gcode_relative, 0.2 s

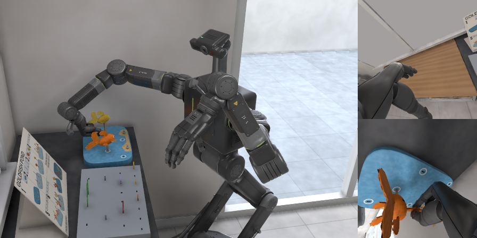R 334 -465 114, -89 30 -35, 12 -58 -81, 0, tips 14 34 125, 17 51 126, 6 45 63, -10 43 56, -22 42 50. L 455 379 482, 0 0 -100, -100 0 0, 96, tips 15 12 123, 21 -106 124, 4 -106 125, -13 -107 122, -28 -104 102. Base. Camera 1043 1139 1089, -53 -72 -46, -81 58 3

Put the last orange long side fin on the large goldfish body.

T1 G91 G1 X0.0 Y0.0 Z0.0 A0.0 B0.0 C0.0 S15.6
T1 M100 (thumb) 0.8 -10.5 -1.0
T1 M100 (index) -2.9 17.7 -0.4
T1 M100 (middle) 0.0 -1.0 6.1
T1 M100 (ring) 0.2 -2.3 4.1
T1 M100 (little) -0.4 -1.0 3.1
